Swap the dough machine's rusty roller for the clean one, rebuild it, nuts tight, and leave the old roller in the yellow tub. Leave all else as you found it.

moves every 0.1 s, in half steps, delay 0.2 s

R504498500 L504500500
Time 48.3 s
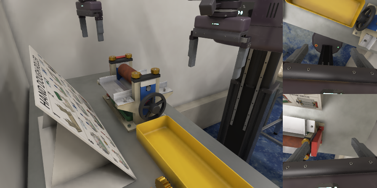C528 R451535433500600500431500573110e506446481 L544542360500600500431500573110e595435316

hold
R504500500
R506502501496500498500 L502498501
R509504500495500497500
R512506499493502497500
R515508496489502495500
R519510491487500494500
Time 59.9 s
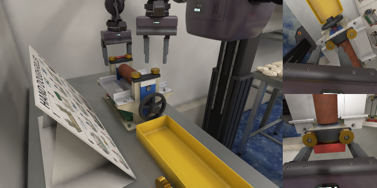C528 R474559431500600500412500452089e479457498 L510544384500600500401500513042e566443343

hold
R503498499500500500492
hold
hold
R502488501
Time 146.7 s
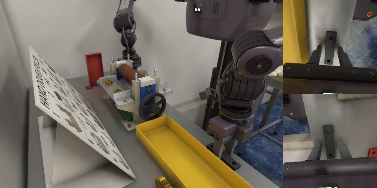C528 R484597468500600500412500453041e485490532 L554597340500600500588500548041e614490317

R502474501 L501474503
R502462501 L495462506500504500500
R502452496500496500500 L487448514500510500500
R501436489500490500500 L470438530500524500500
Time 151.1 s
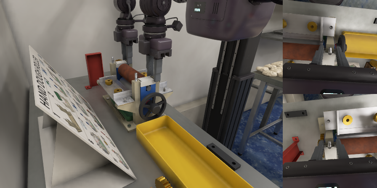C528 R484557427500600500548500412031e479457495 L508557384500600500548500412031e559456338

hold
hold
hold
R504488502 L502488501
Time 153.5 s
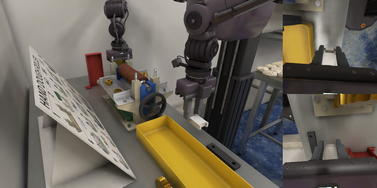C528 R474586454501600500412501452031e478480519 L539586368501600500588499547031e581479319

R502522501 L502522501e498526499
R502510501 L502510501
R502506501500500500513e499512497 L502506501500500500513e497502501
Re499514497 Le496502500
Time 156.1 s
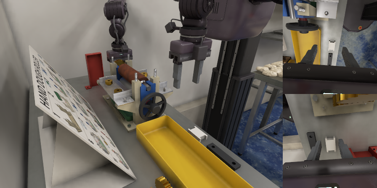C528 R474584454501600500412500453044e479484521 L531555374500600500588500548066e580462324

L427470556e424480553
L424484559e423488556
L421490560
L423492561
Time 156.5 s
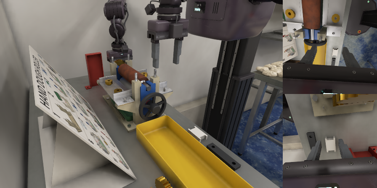C528 R474584454501600500412500453044e479483521 L516545385500600500588500548066e566453335

L424494559
L430508555
L438524548
L460534528e463518542
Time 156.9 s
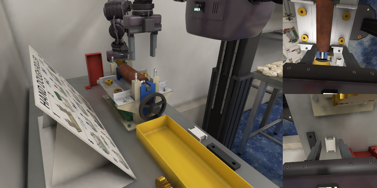C528 R474585455501600500412500453044e479483521 L498544399501600500588499548066e550452350

L484534510
L499520502
hold
hold
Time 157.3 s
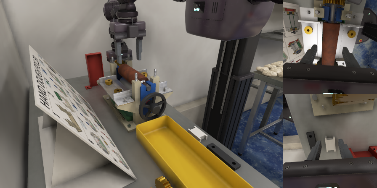C528 R473585455501600500412500453044e479483521 L488550406501600500588500548066e541456359

hold
L503512499
L503528499
L503538499
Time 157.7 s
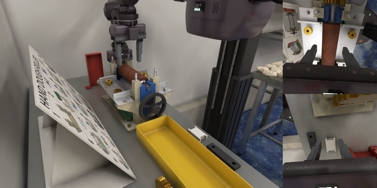C528 R474584454501600500412500453044e479483521 L488551406500600500588500548066e541456359

L504538500
L504536500
L504534500
L503524499
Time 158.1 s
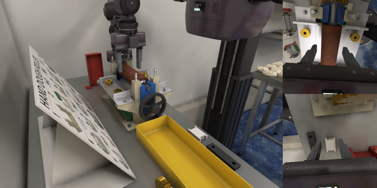C528 R474585454501600500412500453044e479483521 L488559406500600500588500548066e539461359

L503514499500500500471
L503506499
L503502499
L503500499
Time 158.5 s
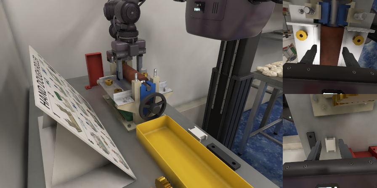C528 R474585454501600500412500453044e479483521 L488564406500600500588500548066e537464359

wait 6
L504500497
hold
hold
L504486497
L504470497
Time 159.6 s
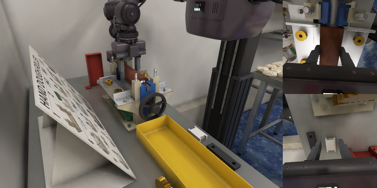C528 R474585455501600500412500453044e479483521 L488565406500600500588500548049e537464359

L503450499
L504438502e512464508
L505424503
L505420498
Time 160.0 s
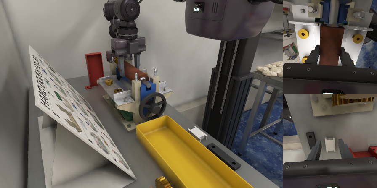C528 R473585454501600500412501453044e479483521 L488560406500600500588500548049e539462358

L511428481
L523440460
L535458435
L545476419e551486447
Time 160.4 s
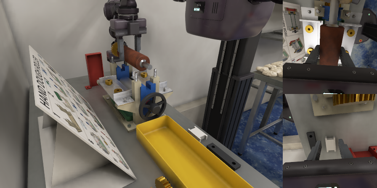C528 R474584455501600499412500453044e479483521 L489546405500600500588500548049e543454357

L547486414e556490447
L546486416e556494451
L546486416e560496453
L545486417e562498456
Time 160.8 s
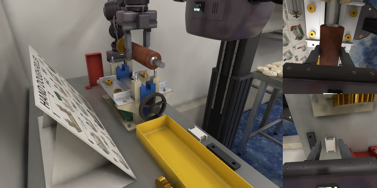C528 R474585454501600500412500453044e479483521 L497540388500600501588500548049e556450345

L546488416e561502460
L546492416e561506465
L546498416e559510468
L547508418e558514470
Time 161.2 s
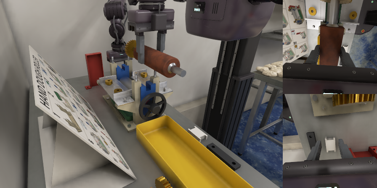C528 R474584454501600500412500453044e479483521 L506539370500600500588500548049e570451334

L544518421e550520473
L542532425e542526476
L536546433e533530478
L531560444e522532482
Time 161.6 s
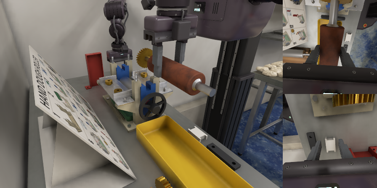C528 R474584454501600500412500453044e479484521 L516542351500600501588500548049e584454327

L525570456e509532485
L519576469e499544484
L514578480e490554484
L510576489e487558485
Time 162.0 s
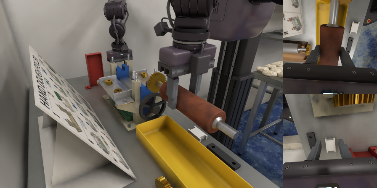C528 R474584454501600500412500453044e479484521 L523556338500600501588500548049e591462322

L504560495e485548491
L504544500
L501520503
hold
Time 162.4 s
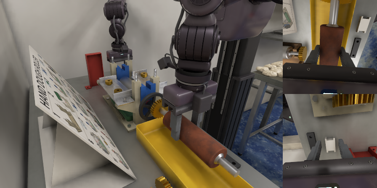C528 R474584454501600500412500453044e479483521 L525574334500600500588499548049e590474318

hold
hold
hold
hold
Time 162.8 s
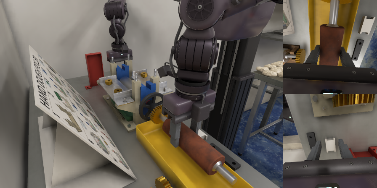C528 R474584454501600500412500453044e479483521 L525577334500600500588500548049e590476318

L501492503
L500492504
hold
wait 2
L502504501498500499500
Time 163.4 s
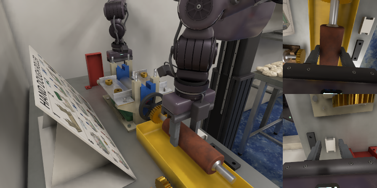C528 R474584454501600500412500453044e479483521 L524577335500600500588500548049e589476318

L501518498
L502526501e487524499
L502528501e490532498
L504530502
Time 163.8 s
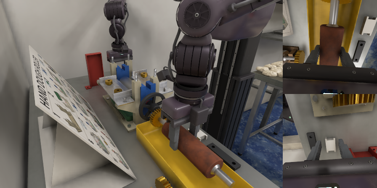C528 R474584454501600500412500453044e479483521 L524581334500600500588500548049e588477318

L502528501
L502524501
L501520503e494528499
Re498500495 L501512503e496526498
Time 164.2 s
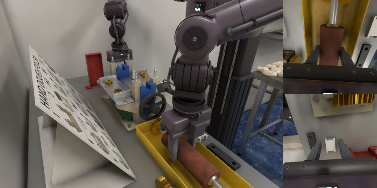C528 R474584454501600500412500453044e479483521 L524589334500600500588500548049e587482318

L504510502499500502510e492510503
Re497496492 L502502501499500502500e492502503
L504498502
hold
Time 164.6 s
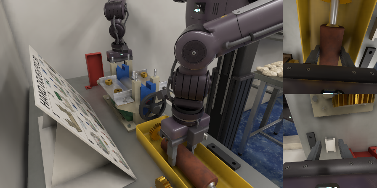C528 R474585454501600500412500453044e479484521 L524593334500600500588500548049e586486318

hold
hold
hold
hold
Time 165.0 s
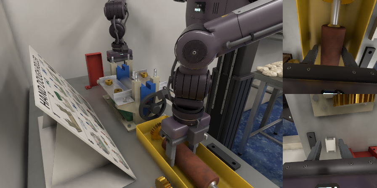C528 R474584454501600500412500453044e479483521 L524593334500600500588500548059e587487317

hold
L501488503
L501478503
L502470501
L504464502
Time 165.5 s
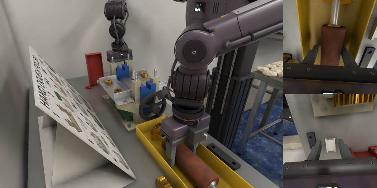C528 R474584454501600500412500453044e479483521 L524592334500600500588500548059e587486317

L504458502
L499452497500502500503
L487446485500514500500
L473444468501530503508
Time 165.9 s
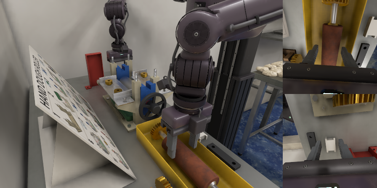C528 R474584454501600500412500453044e479483521 L524585334500600500588500548059e589484317

L453456445504554506500e480476506
L438470429505576509500e464474510
L433478422502590510500
L432480419500596513500
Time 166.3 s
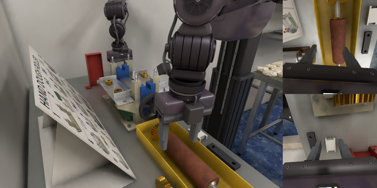C528 R474584454501600500412500453044e479483521 L518574327498600501597502526067e589479318

L433480422499596515500
L435480421497596516500
L436480424497588516500
L442486431496574514500e411524538
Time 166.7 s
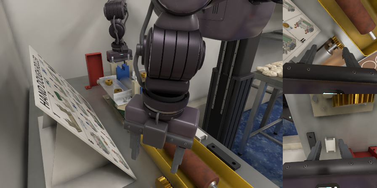C528 R474584454501600500412500453044e479483521 L503570309492599507590511458067e578476321

L456500448495552511500e426540531
L475514468497530507500e443544528
L492512485498512504500
hold
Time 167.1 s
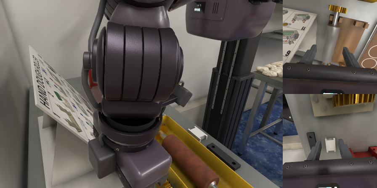C528 R474585454501600500412500453044e479483521 L490568295487598511553517417067e562479328

L504498502499500502500
hold
L504500502
L503512504
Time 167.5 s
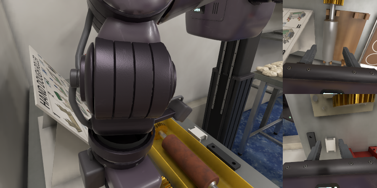C528 R474584454501600500412500453044e479483521 L488570293486598512548517414067e559482329

L501524507
L500534509
L498538508
L498540508
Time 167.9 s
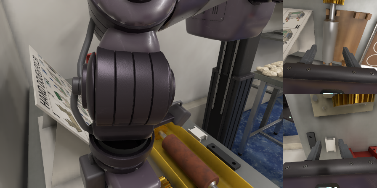C528 R474584454501600500412500453044e479483521 L488572293486598512548517414067e558484330

L498540508500502500500
L500540509
L500536509
L500532509
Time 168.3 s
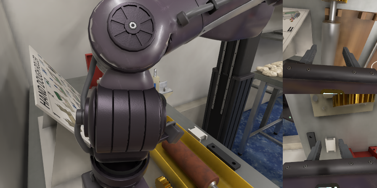C528 R474584454501600500412500453044e479483521 L487582294486598512547517414067e555489331

L501526507
L502518505
L503510504499500502470
L505504504
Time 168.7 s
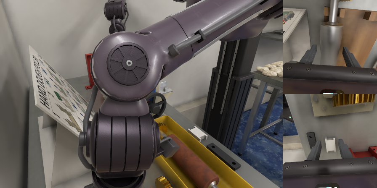C528 R474584454501600500412500453044e479483521 L486589295486598512547517413067e553494333

hold
L505500504
hold
hold
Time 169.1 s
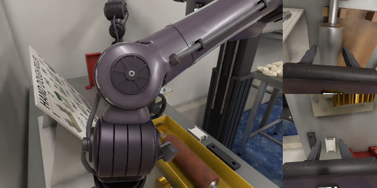C528 R474584454501600500412500453044e479483521 L486591296485598512547517413060e554495333

hold
hold
L504488502
L504476502
L504460502
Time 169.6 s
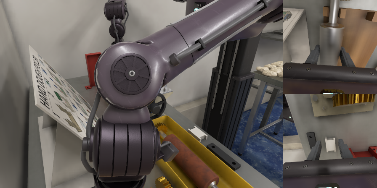C528 R474584454501600500412500453044e479483521 L486591296485598512547517413049e554495333

L503448504
L506436505
L504432506
L503424504
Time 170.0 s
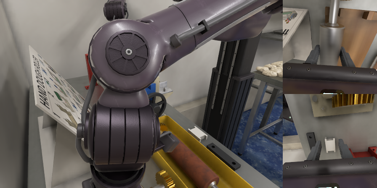C528 R474584454501600500412500453044e479483521 L486584295486598512547517413049e555491331

L503416508500498500500
L503402508
L505394513500498500500
L504390520500496500500
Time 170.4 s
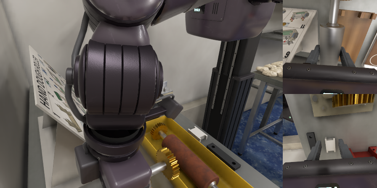C528 R474584454501600500412500453044e479483521 L486568296486598511548517414049e558482330

L504390524500494500500
L503392530501492498500
L502394538499490497500
L502396547499488497500e502440525
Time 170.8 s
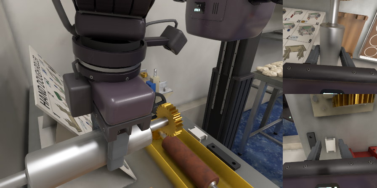C528 R474584454501600500412500453044e479483521 L486546299486598511551517416049e561471330

L505402555501484498500e507430528
L505408564500478496500e509436533
L505416575500474496500e505442536
L505430584500470496500e508446535
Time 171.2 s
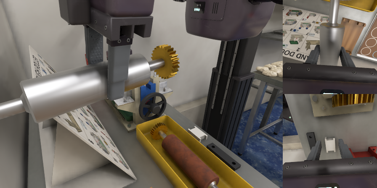C528 R474584454501600500412501453044e479483521 L486525309488599510561515422049e564457334

L506442591499464493500e505452536
L504456599499460493500e501458536
L505468602499456493500e499464535
L506480605499454493500e495470535
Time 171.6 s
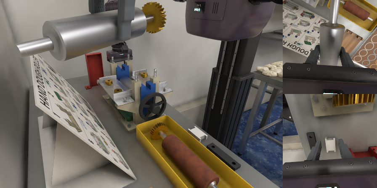C528 R474584454501600500412500453044e479483521 L486512328491599506579511440049e568445340

L506488605498454495500e489474537
L506498605496452494500e483482536
L506504605496452494500e477484540
L505508602498452495500e473490538
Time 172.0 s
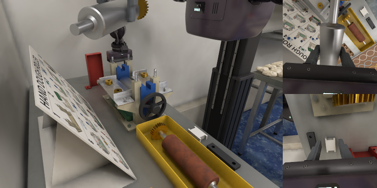C528 R474585454501600500412500453044e479483521 L487510351494600502596506471049e568437347

L505512602497454496500e470492541
L506520600495456496500e463498540
L507526598495458496500e460502543
L505536593495460497500e458506542
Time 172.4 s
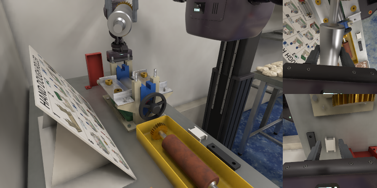C528 R474585454501600500412500453044e479483521 L487513374499600498600502507049e564435355

L505544588496464498500e454516538
L506554580496470498500e451530530
L507566570496476498500e447538528
L506576554498482499500e448544522
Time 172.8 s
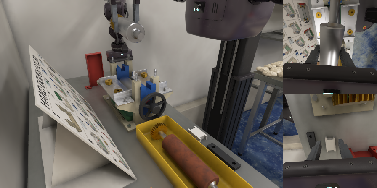C528 R474585455501600500412500453044e479483521 L488523394502600495594500535049e555436363

L505582540498486499500e453546515
L505578522e461544513
L504566511499496502500e471540506
L505546503e477536498
